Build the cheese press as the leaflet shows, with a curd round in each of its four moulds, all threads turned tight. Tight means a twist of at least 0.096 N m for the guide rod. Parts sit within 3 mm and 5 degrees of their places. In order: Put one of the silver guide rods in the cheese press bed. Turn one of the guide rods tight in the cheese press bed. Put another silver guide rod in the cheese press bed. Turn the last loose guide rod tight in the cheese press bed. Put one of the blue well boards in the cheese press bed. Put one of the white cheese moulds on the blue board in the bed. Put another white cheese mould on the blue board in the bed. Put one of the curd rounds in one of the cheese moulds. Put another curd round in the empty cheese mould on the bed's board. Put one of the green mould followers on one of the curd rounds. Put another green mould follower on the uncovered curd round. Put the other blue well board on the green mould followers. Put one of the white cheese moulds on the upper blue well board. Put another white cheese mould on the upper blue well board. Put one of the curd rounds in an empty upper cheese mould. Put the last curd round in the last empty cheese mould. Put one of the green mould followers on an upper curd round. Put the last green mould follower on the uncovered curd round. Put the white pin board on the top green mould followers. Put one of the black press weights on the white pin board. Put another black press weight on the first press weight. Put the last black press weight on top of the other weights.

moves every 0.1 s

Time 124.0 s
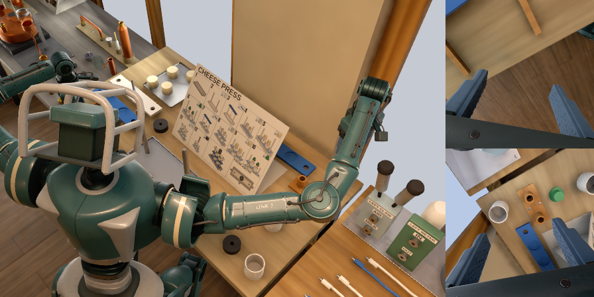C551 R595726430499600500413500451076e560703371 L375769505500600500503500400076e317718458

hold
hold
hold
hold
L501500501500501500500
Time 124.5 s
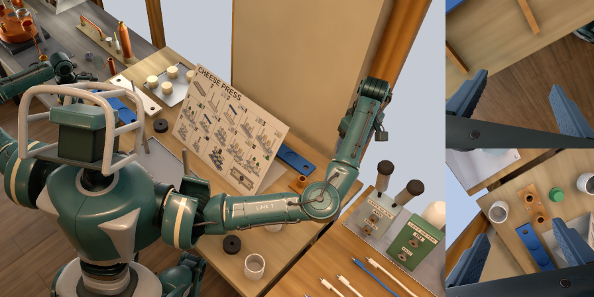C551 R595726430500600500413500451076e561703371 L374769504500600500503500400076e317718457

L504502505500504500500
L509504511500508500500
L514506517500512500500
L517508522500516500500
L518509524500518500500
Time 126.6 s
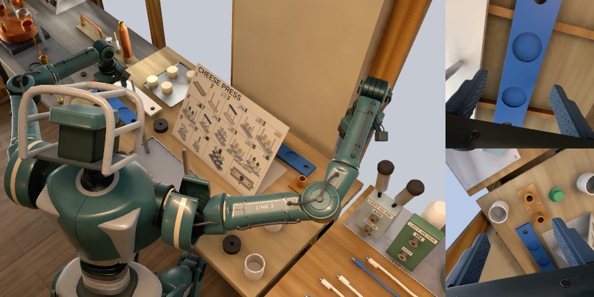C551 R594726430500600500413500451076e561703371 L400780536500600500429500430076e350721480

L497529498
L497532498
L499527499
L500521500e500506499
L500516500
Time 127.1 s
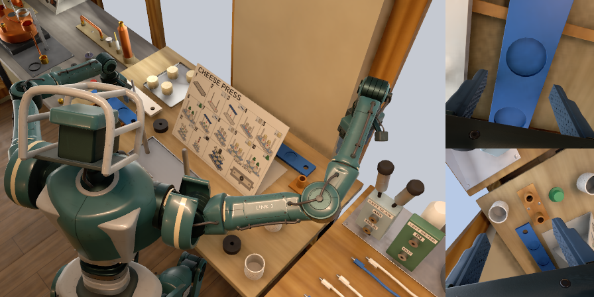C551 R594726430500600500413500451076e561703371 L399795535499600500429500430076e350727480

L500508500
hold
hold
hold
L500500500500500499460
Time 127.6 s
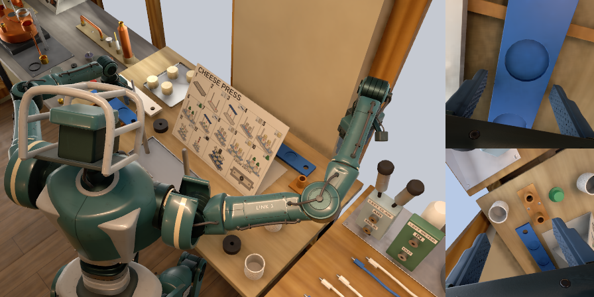C551 R594726430500600500413500451076e561703371 L399797535500600500429500430074e350727480

L500500500500500499460
L500500500500500500460
L500500500500500500460
L500500500500500500490
L500500500500500501490
L500496500500500501490
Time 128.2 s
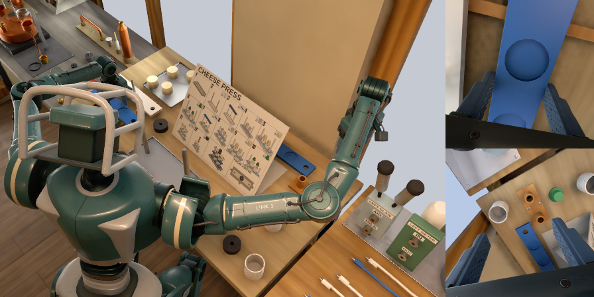C551 R594726430500600500413500451076e561703371 L399797535500600500429500430058e350728480

L500489500
L505478497
L512469491
L520464484
L526463479e505480501
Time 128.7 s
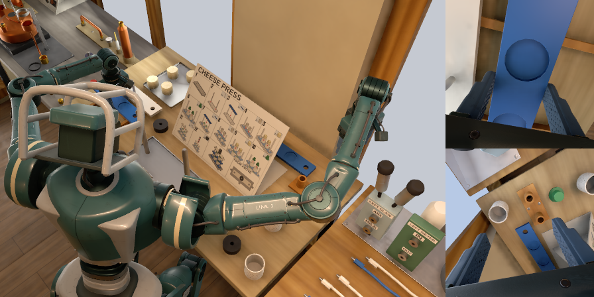C551 R594726430500600500413500451076e561703371 L404784532500600500429500430058e350722480

L530464476
L531465475
L532465475
L531465474
L531465473
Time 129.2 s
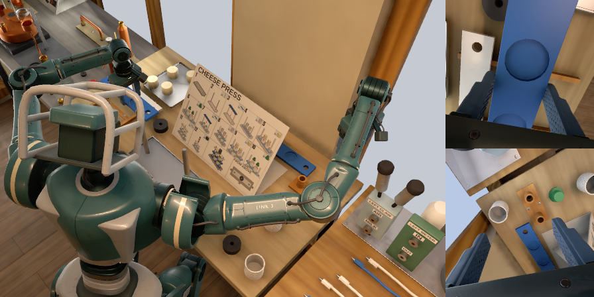C551 R594726430500600500413500451076e561703371 L420765518500600500429500430058e356713481

L531465474e519481501
L530466474e520480500
L530466473e522479499
L530466472e523480498
L530466473e525481497
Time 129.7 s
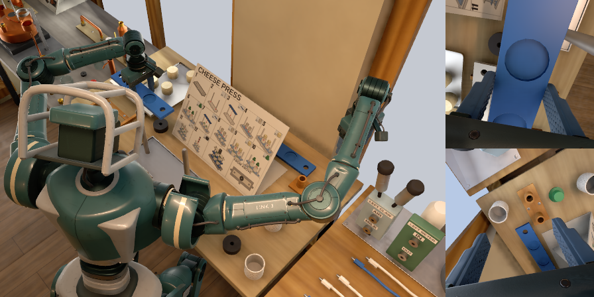C551 R594726430500600500413500451076e561703371 L437746503500600500429500430058e367702481

L527469476e523483496
L522474480e520485495
L514483487
L506493494
hold
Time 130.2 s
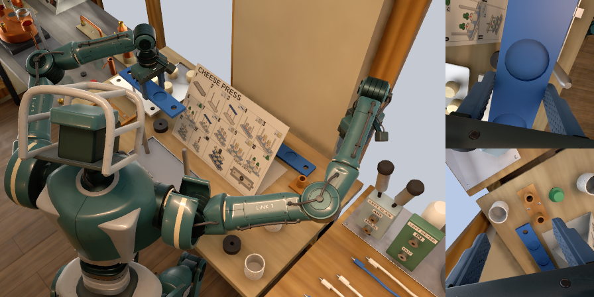C551 R595726430499600500413500451076e561703371 L447735494500600500429500430058e376696479

hold
L504500483
L509501466
L512501458
L511502457e509492497
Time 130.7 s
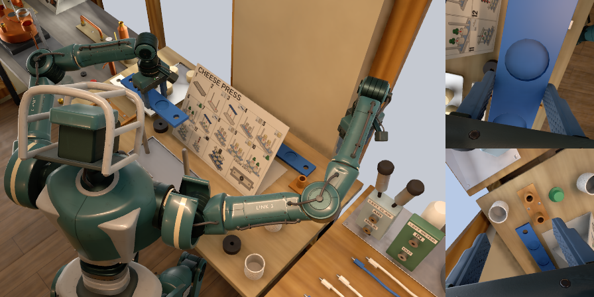C551 R594726430500600500413500451076e561703371 L450735482500600500429500430058e377695478

L511503457e510491496
L511504458
L510506462
L508509467
L505515480
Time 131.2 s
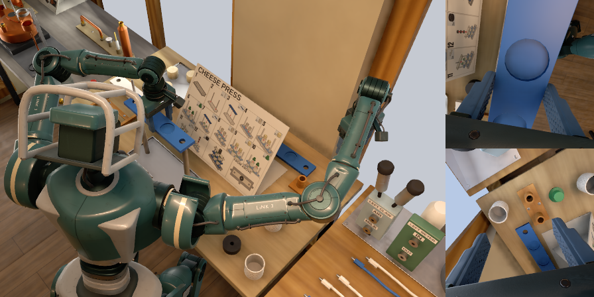C551 R595726430500600500413500451076e561703371 L456739461500600500429500430058e383692477

L502521492
L500522499e501507503
L499520500500499501500
L499511500
hold
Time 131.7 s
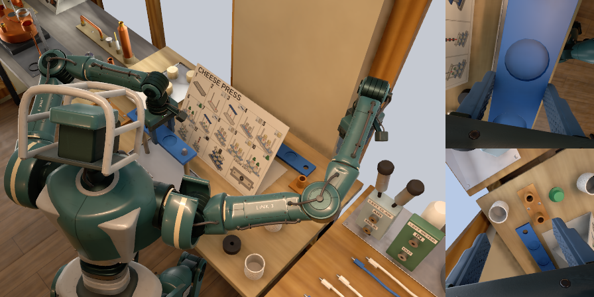C551 R595726430500600500413500451076e561703371 L457748459500600501429500430058e385695478

hold
hold
L499509500
L500524500
L500536500
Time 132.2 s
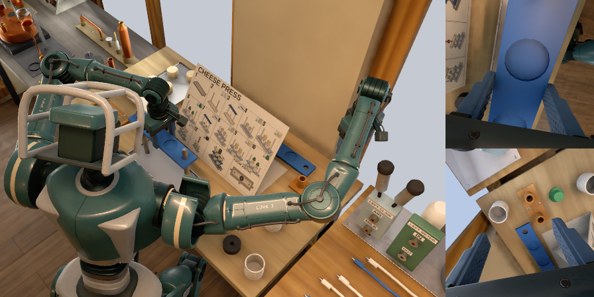C551 R594726430500600500413500451076e561703371 L457756459500600500429500430058e385698479

L500541500
L499543500
L499543500
L499541500
L499538500
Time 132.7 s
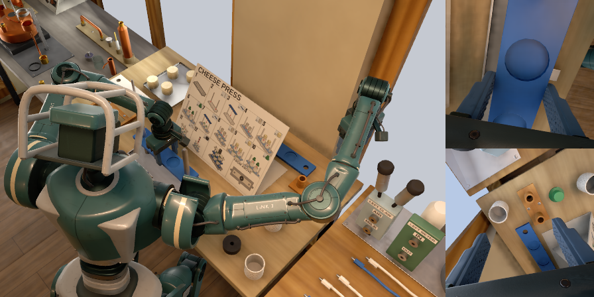C551 R595726430500600500413500451076e561703371 L457778459500600500429500430058e387710482

L499533500
L499529500
L499524500
L499520499
L499516500
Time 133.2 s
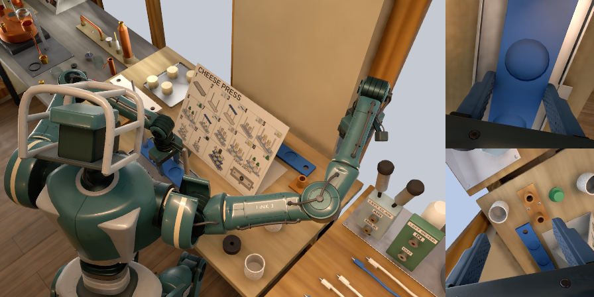C551 R595726430500600500413500451076e561703371 L457792459500600501429501430058e389718483

L499514500
L499512500
L499510499
L499507499
hold
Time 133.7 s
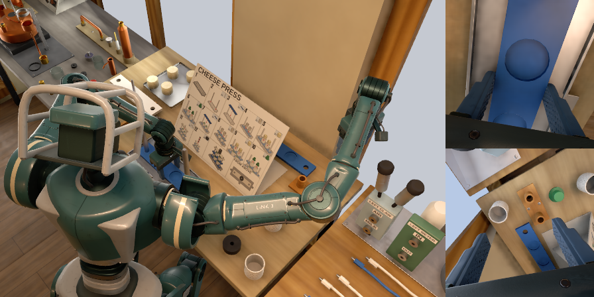C551 R594726430500600500413500451076e561703371 L457797459501600500429501430058e389722483

hold
L500500500500500500500
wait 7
R500502501 L500500500500500500515
R502511503499497500500
R504523506499494499500
R507535510498490499500
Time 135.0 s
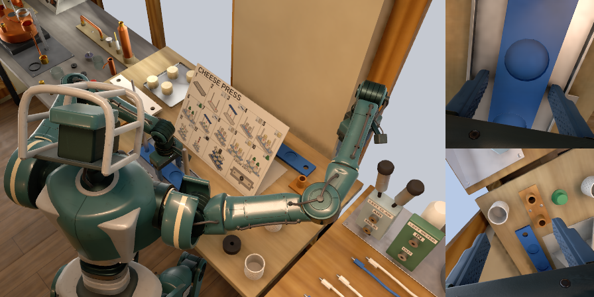C551 R596733432500600499416500445076e561705372 L457797459501600500429501430073e389722483

R508542514498486498500
R507542516497484498500
R506539515497483498500e503512511 L500498500
R506537515498482497500e503511511 L500490500499499501500
R507536515498482497500e501508510 L501481501
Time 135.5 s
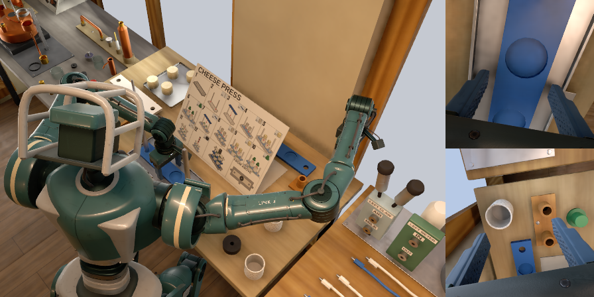C551 R600755440506600494438499422076e562710377 L457794459500600500429500429073e389721483

R506533516498482497500e501507513 L509476508500498500500
R505533516499482497500 L518475516500497500500
R506533516499483496500 L523477526500495500500
R506532515499484496500 L521481534500493500500
R505527513499486497500 L509484541500493500500
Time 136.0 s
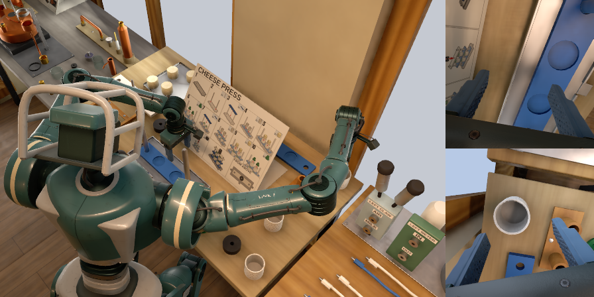C551 R603773449515599494466500406076e563714384 L466782472500600499436499423073e393716482

R504520510500489498500 L495487545500493500500
R501511506500494499500 L482489546500493500500e480494503
L474491544501493500500
L467492542501492500500
L464494539500492500500
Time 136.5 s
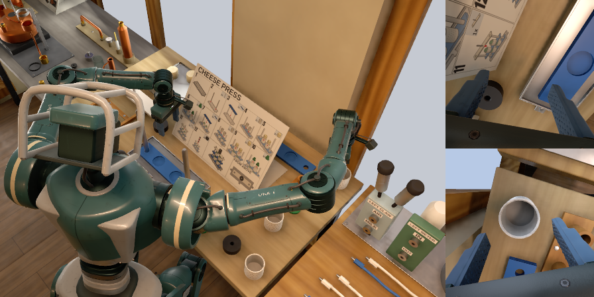C551 R603777451516599495473500404076e563715386 L453777496500600499447499415073e382714484

L462495536500493500500
L460495534500493500500e469496499
L457494533500492500500
L457494531500492500500
L456495530500492501500
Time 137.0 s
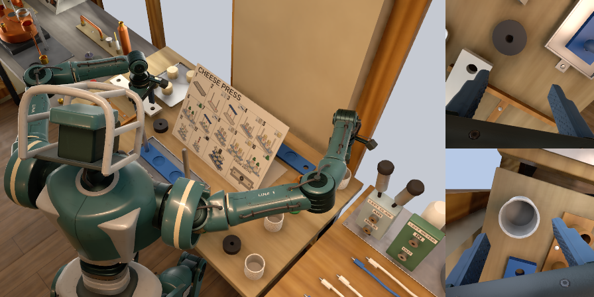C551 R603776451516599495473500404076e563715386 L430774514500600499460499408073e365714483

L455496529500492501500
L455495528500492500500e475498494
L457495526500493500500e477497493
L463495523501494500500e484500496
L471497518500495501500e489499496
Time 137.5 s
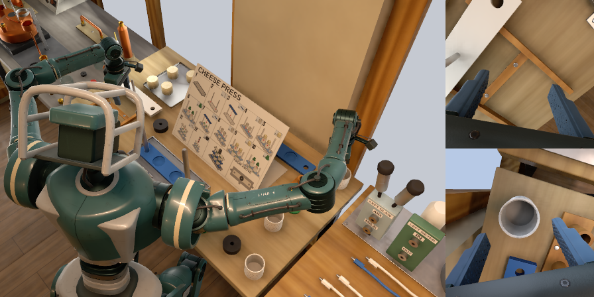C551 R603776451516599495473500404076e563715386 L408771528500600499472499404073e352714480

L485499510e496498498
L496499503e498501499
Le500501500
hold
hold
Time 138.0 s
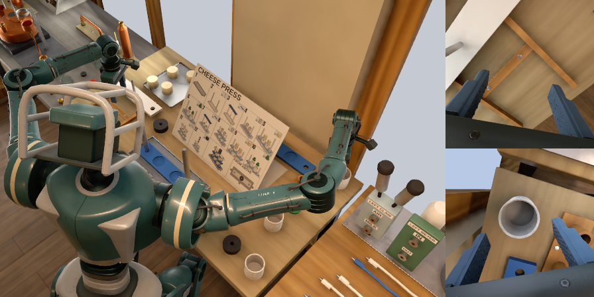C551 R603777451516599495473500404076e563715386 L406771529499600499474499404073e351714480

R503512499 L500500500
R506524498
R506526498
R504522499
R503518499
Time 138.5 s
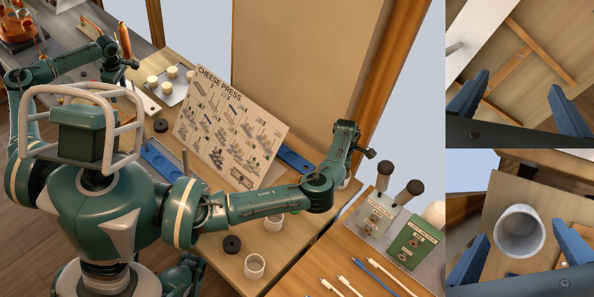C551 R606788450516599495473500404076e563718388 L406771529499600499474499404073e351714480

R502514499
R501507499
R500502500
hold
R500500500
R500500500500500500460
R500500500500500500460
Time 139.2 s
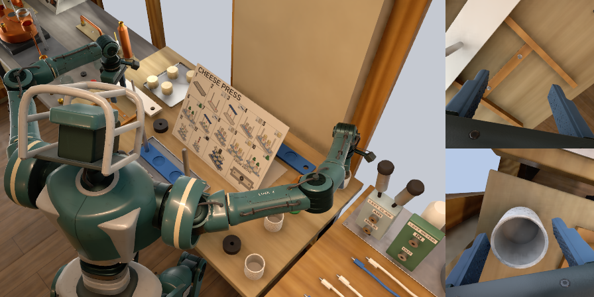C551 R606791450516599495473500404076e563720388 L406771529499600499474499404073e351714480

R500500500500500500460
R500500500500500500460
R500500500500500500460
R500500500500500500490
R500499500500500500490
R500492500500500500490
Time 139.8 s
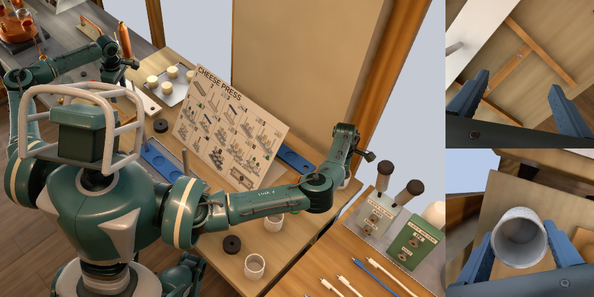C551 R606790450516599495473500404057e563720388 L406771529499600499474499404073e351714480

R498483499500499500500
R488474494500496500500
R478469488500492500500
R467470482500488500500
R459473479500486500500
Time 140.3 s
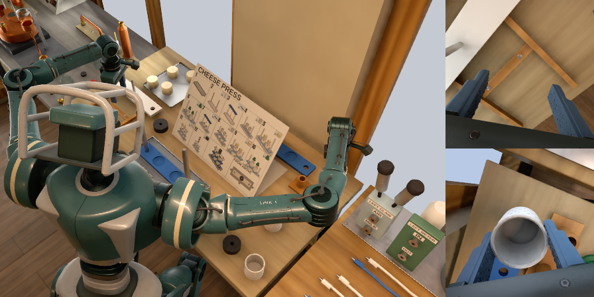C551 R597777445518598498484500401057e564718376 L406771529499600499474498404073e351714480

R455476478500485501500
R453479479499484501500
R451482481499484501500
R449482483499485501500
R449483485499485501500
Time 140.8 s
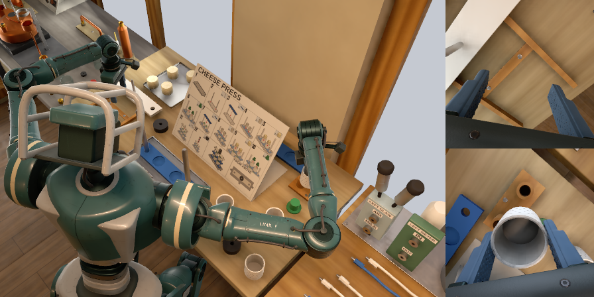C551 R571766435518598503513500401057e562725359 L406771529499600499474498404073e351714480

R447485487499485501500
R446487491500485501500
R445488495500485501500
R445490500499484501500
R446493505499484501500
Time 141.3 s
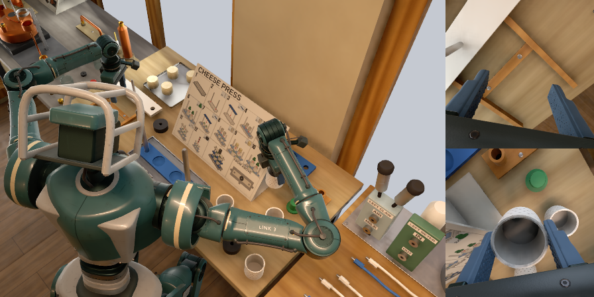C551 R542758431517598508541500409057e562723360 L406771529499600499474499404073e351714480

R446497511499484501500e504475531
R447499516499484501500e501467540
R448501522500484501500
R448505526500483501500
R450507528500483501500
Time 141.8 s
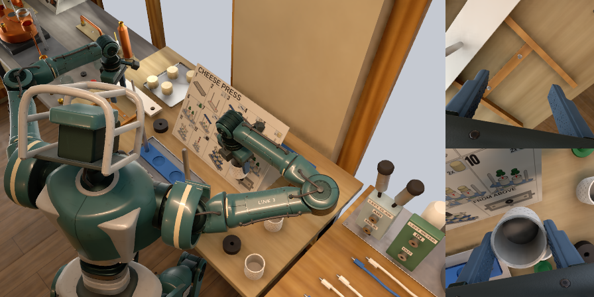C551 R514758440514598512566499425057e561707383 L406771529499600499474499404073e351714480

R451508530500484502500e482476557
R451509530500484502500e477479556
R451510529500485501500
R450511528500485501500
R449512527500484501500
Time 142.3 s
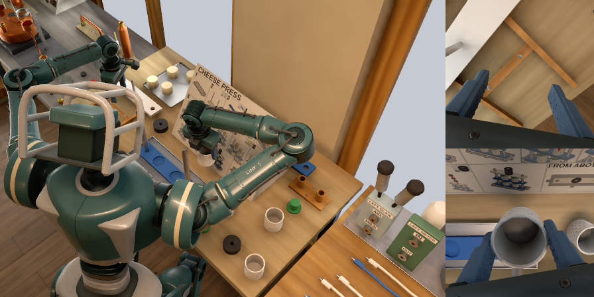C551 R488763456510598514585499447057e548698414 L406771529499600499474499404073e351714480

R449514525500484501500e463498547
R448516522500484501500e460501544
R448517520500484501500e460506540
R449519518501485501500e460509536
R457519514501487501500e465511528
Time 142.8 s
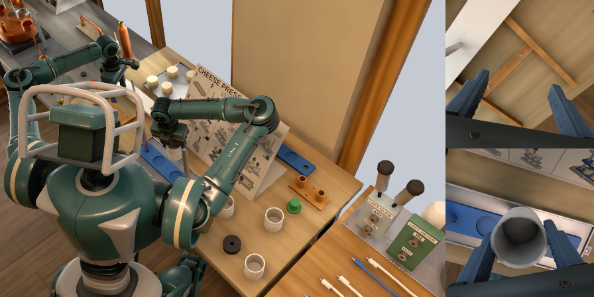C551 R461771467505598517597499474057e527699437 L406771529499600499474499404073e351714480

R467516509500490501500e473510520
R481510505500494501500
hold
hold
hold
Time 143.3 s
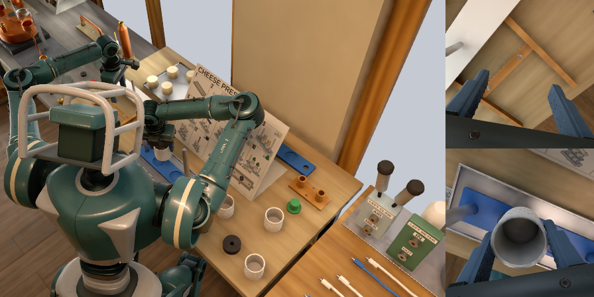C551 R452776470503598517599500484057e520702442 L406771529499600499474499404073e351714480

R493506500
R487512501
R488515501
R492514501
R495513500
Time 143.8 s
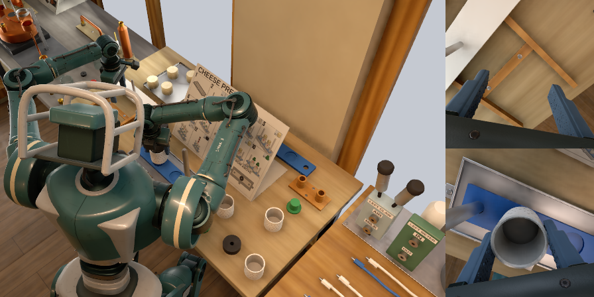C551 R447782470503598517599500484057e515705445 L405771529499600499474499404073e351714480

R497511499
R500509500
R501507500
R500504500
hold
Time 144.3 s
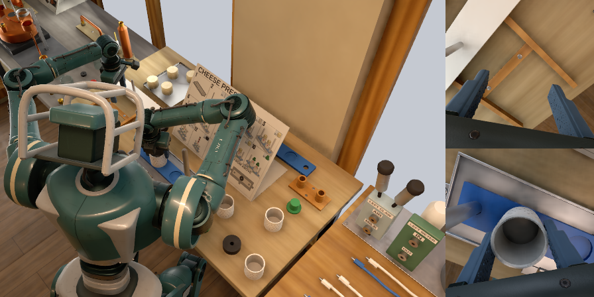C551 R446786470503598517599500484057e514707446 L406771529499600499474499404073e351714480

R500502500
hold
R500500500500500500500
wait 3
R500500500500500500518
hold
hold
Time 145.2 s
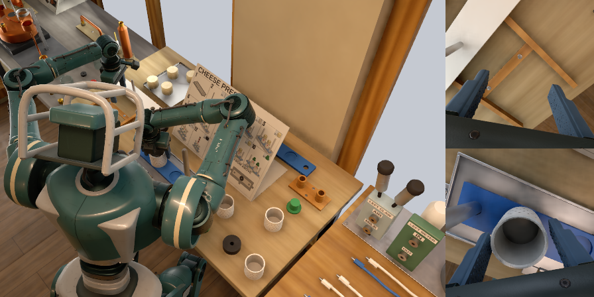C551 R446786470503598517599500483073e514707446 L406771529499600499474499404073e351714480

hold
hold
R500491500
R500480500
R505474498499500501500
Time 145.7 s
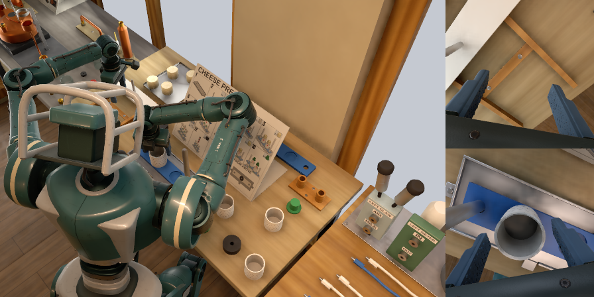C551 R447780470503598517599500484075e515705446 L405771529499600499474499404073e351714480

R513473496497500501500
R526477491495499501500
R539480485493498501500
R547483482492498501500e541495470
R549485481491499501500
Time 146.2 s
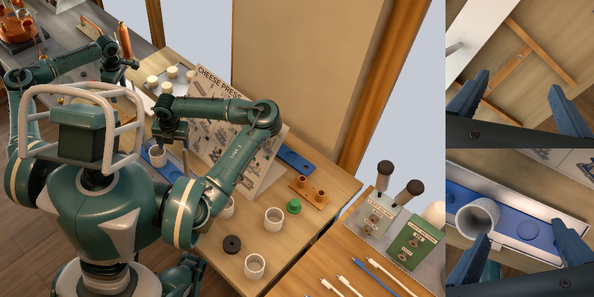C551 R465769463500600507599501486075e532701434 L406771529499600499474499404073e351714480

R550489480491499501500
R551494480491498501500
R549501478492498500500
R547507474492499500500e530510460
R542511467493499500500
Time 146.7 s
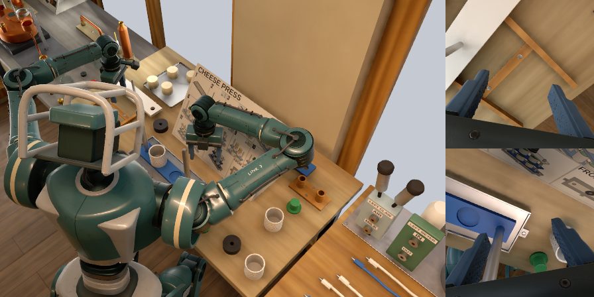C551 R492768451498600492599501488075e552706413 L406771529499600499474498404073e351714480

R536514461494499500500
R529515455495499500500
R521514453495499500500
R515512457496499500500
R511509466497500500500
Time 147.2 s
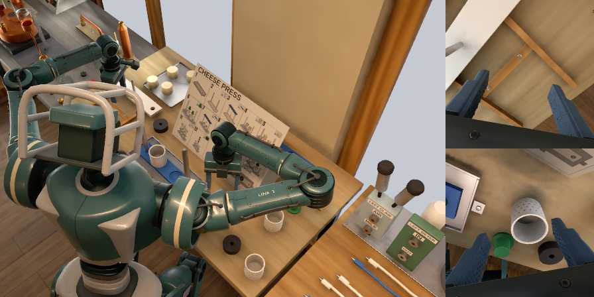C551 R505775427498599484600501490075e562715389 L406771529499600499474499404073e351714480

R507506479
hold
R500500499
hold
R500500500
R500510499
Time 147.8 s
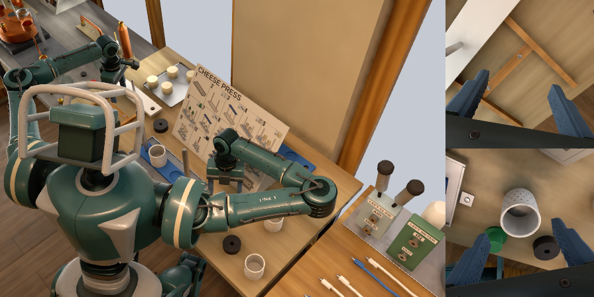C551 R506777424498599483599500490075e563717384 L406771529499600499474499404073e351714480

R500523496
R500526495
R500523496e500504501
R500518497
R500515497
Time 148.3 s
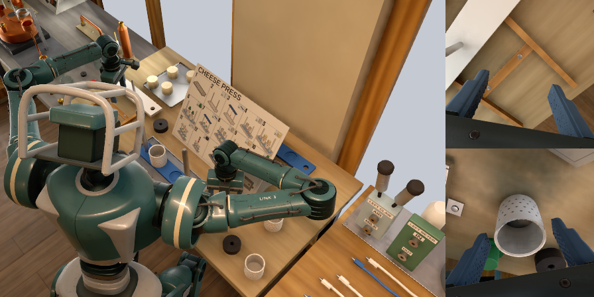C551 R506788422498599483599500490075e563720384 L406771529499600499474499404073e351714480

R500510498
hold
hold
R500499500500500500460
R500500500500500500460
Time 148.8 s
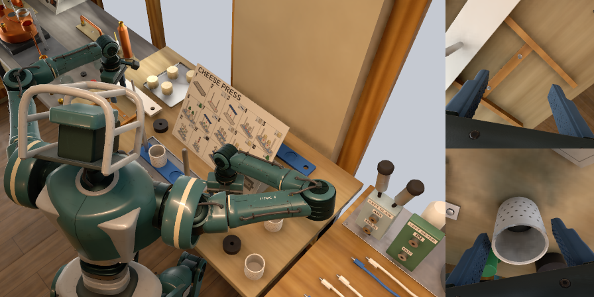C551 R506791421498599483599500490070e563721384 L406771529499600499474499404073e351714480

R500500500500500500460
R500500500500500500460
R500499500500500500490
R500493500500500500490
R499485501500500500490
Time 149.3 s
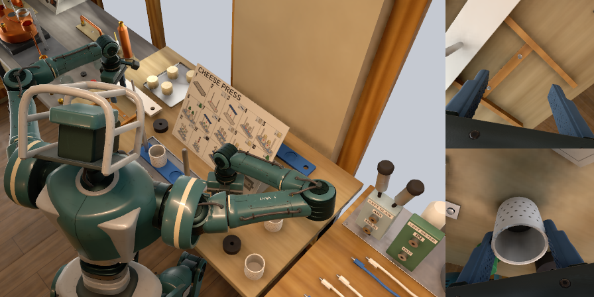C551 R506790421498599483599500490057e563720384 L406771529499600499474499404073e351714480

R497478510500499500500
R494474521
R490473533499498500500
R487475543500498500500e487478543
R482477546500498500500
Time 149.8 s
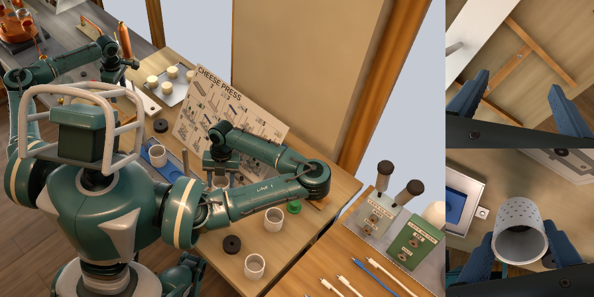C551 R502776435499598482600500492057e560713397 L406771529499600499474499404073e351714480

R477479545500497500500
R468484538501496500500
R459490531501496500500
R452499520500496500500
R450508510500496500500e467496540
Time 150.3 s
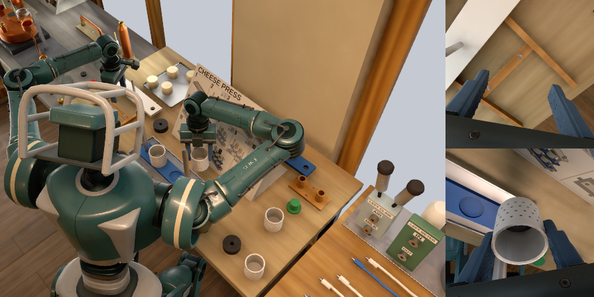C551 R482769454500598482600500499057e545706423 L406771529499600499474499404073e351714480

R458515501501496501500e472500530
R469519496501496501500
R484514496
R494506498
hold
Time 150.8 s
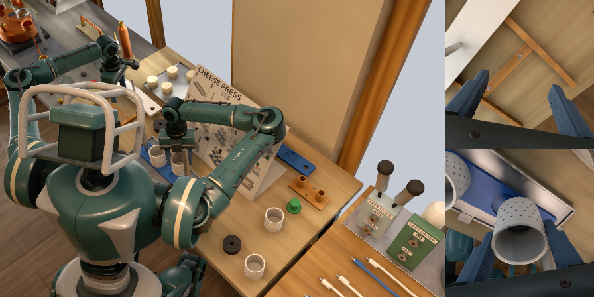C551 R468776453500598483600500504057e535707434 L406771529499600499474498404073e351714480

R501500500
hold
hold
R493506500
R487512500
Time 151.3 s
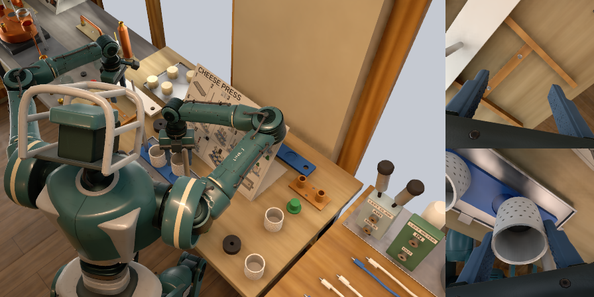C551 R467777453500598483600500504057e534708434 L406771529499600499474499404073e351714480

R488515500
R492514499
R496512499
R498511500
R500509500
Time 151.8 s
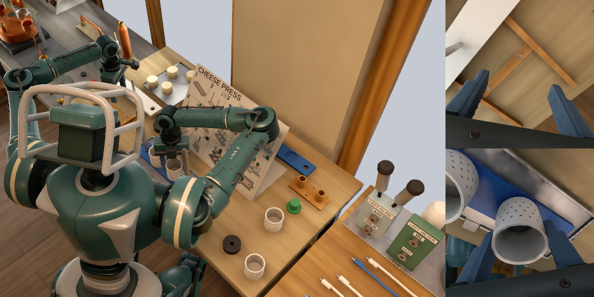C551 R463784453500598483600500504057e531712438 L406771529499600499474499404073e351714480

R500508500
hold
hold
hold
R500501500500500500516
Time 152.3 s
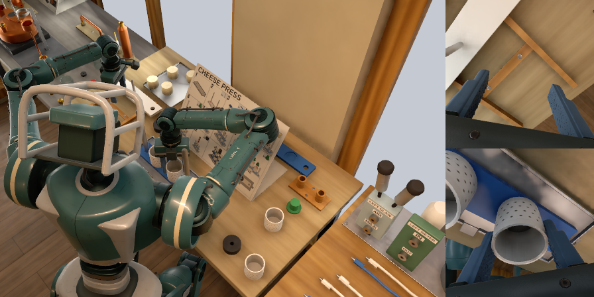C551 R463786453500598483600500504057e531713438 L406771529499600499474499404073e351714480

hold
hold
hold
R500494500
R500485500
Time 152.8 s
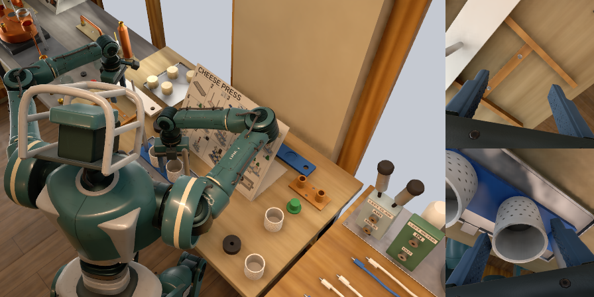C551 R463784453500598483600500504073e531712438 L406771529499600499474498404073e351714480

R500474500500499500500
R500465501501497500500e501479494
R500463501503493500500e500477493
R500464502504489500500e501480493
R501466502505487501500
